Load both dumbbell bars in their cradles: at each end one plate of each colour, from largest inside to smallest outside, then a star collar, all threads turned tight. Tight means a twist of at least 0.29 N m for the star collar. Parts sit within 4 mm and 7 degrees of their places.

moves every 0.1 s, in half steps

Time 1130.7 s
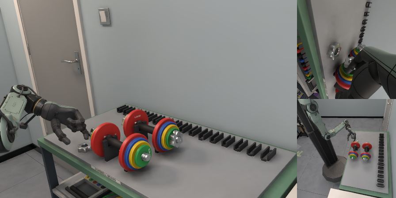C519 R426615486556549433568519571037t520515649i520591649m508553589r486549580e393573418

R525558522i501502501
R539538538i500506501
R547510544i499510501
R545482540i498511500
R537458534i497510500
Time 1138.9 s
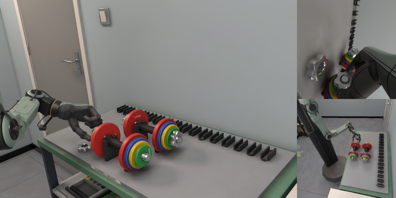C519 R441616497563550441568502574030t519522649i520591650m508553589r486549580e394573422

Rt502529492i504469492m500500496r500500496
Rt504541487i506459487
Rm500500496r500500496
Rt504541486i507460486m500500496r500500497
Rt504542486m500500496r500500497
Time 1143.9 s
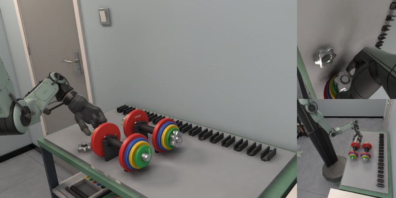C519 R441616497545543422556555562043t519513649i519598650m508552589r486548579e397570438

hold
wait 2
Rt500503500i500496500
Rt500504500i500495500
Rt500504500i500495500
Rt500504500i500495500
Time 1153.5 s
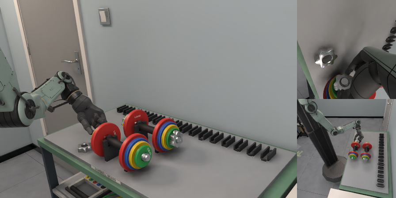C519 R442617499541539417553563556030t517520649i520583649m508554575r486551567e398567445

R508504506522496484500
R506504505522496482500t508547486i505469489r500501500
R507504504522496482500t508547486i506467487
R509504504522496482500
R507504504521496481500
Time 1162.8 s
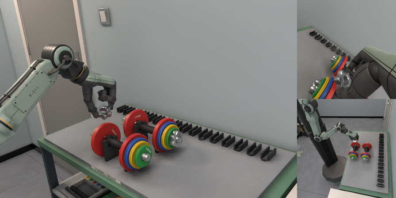C519 R455587484504599512568489572027t520525649i520588650m508554576r486552567e383572396

R543500463513498506500
R539500466514498507500
R535500466513498509500
R535500466513496509500
R535500466517496511500
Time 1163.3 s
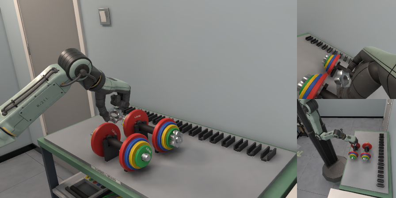C519 R464587476496597523567485572027t520525649i520588650m508554576r486552567e380573402

R532500463521496513500
R533500461522494513500
R537502458523494516500
R539504454527492518500
R542508452529492519500
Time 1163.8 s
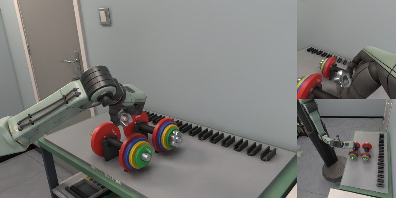C519 R474587464480587546565478572027t520525649i520588650m508554576r486552567e388574409

R543512450530492520500
R542518452530492520500
R543524455529492519500
R541528458525494517500
R539532462523494516500
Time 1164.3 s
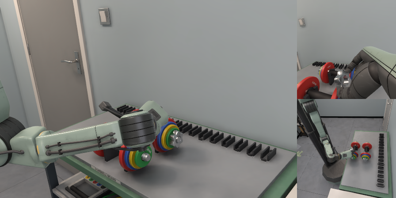C519 R486592452462565565565469569027t520525649i520588650m508554576r486552567e407573407

R535536466520494514500
R530538471517496511500
R526538475513496509500
R524536479512496508500
R524536479512496508500
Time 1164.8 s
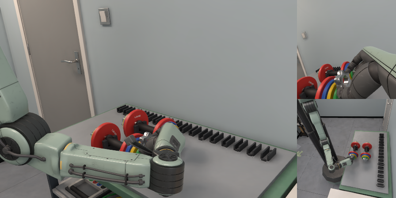C519 R494602445452548573566464567027t520525649i520588650m508554576r486552567e423570402

R521538481512498508500
R515538488510498507500
R510538494506498505500
R505536498505498503500
R495534506
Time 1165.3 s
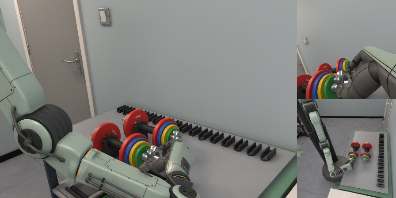C519 R497612442447537576566462564027t520525649i520588650m508554576r486552567e438564398

R487530513
R488516510
R496504503499500502500
hold
R501498498500500500500
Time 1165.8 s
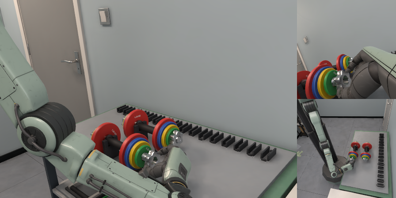C519 R495616444447537576567462565027t520525649i520588650m508554576r486552567e439563398

R498498499
R493498505
R487498512
R488498510498500504500
R493500505494500508500
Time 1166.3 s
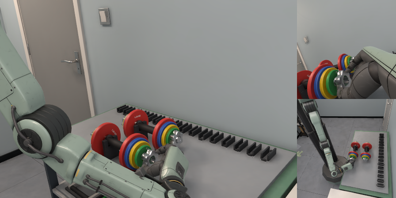C519 R494616445447537576567463565027t519525649i520588650m508554576r486552567e435565399

R497498505487500513500
R497498505481500520500
R497498505478500522500
R499498506474500525500
R499500506473500527500
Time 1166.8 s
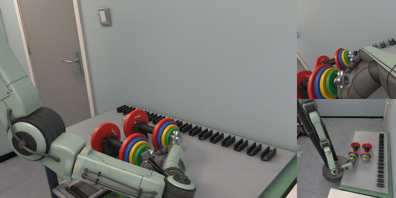C519 R494616445441540570571485569027t518525649i520588650m508554576r486552567e431567401

R499500506473500527500
R499500506473498527500
R499500506473498527500
R499500506474500525500
R497500505474500525500
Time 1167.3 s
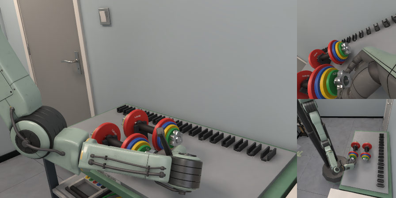C519 R494616446430540559570523568027t518525649i520588650m508554576r486552567e432567403

R497500505478500522500
R500500504483500516500
R504500497491498509500
R509500491
R509498491
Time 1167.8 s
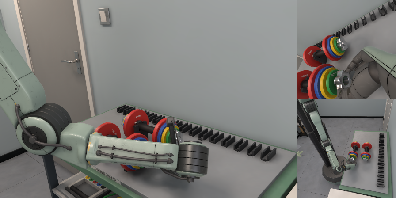C519 R494616446425538553565540564027t519525649i520588650m508554576r486552567e435565404

hold
hold
R508498493t504530492i504470492
Rt501509499i501491499
Rt499500500i500501500
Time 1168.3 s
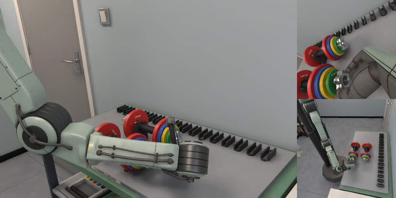C519 R494616445424538553565540564028t520524649i520589650m508554576r486552567e436565404

Rt499499500
hold
Rt500499500i500500499
Rt500497500i500502500
Rt500492499i500507500m500499504r500498504
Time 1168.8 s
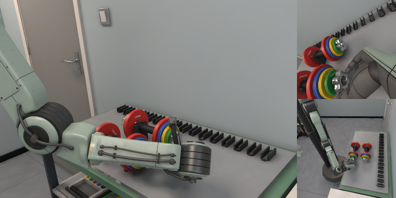C519 R495616444425538553566540564031t520522649i520591650m508554576r486552567e436565403

Rt500492499i500509500m500498508r500497507
Rt500495500i499506500m500498509r500497509
Rt500499500i499501500m500500508r500498508
Rm500500506
R493506496501500498500t500501500i500498500r500500503
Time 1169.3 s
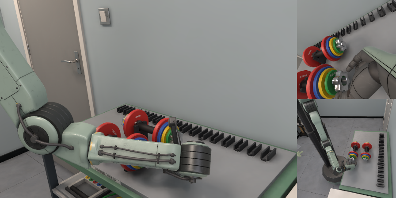C519 R495616444425538553566540564041t520515648i519598650m508552587r486548578e436565403

R471524486512498490500
R450538470522496482500r500500501
R443526458525496477500
R447504453526498475500
R455478460526500475500i502494500
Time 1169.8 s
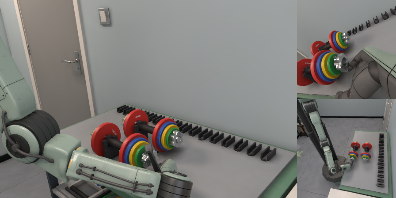C519 R486622437429540558568520570043t520515648i517602650m508552589r486548579e426569400

R468456470527498473500i503492500
R487444494530498472500
R509450518528498476500
R529466535521498481500i501502501
R544486542513498487500i500503501
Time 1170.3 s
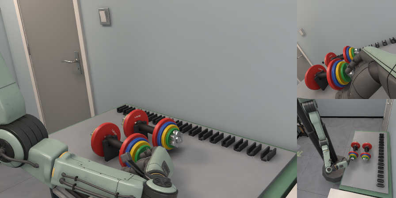C519 R483610436440541568569484571036t520515649i521589649m508552589r486548579e422570400

R543510544i499508501
R536532540i497510501
R523554530i497508500
R509560513i497502500
R492556494i498498499
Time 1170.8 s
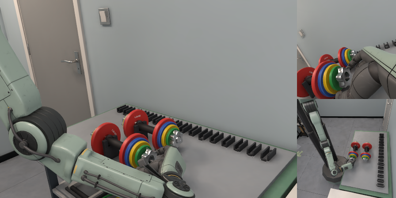C519 R491619445440540569568479570043t520516649i520603650m508552589r486548579e433566400

R476548477i498495500
R463532463i499493500
R456510458i501491500
R456478458i502489500
R462450465i502489500
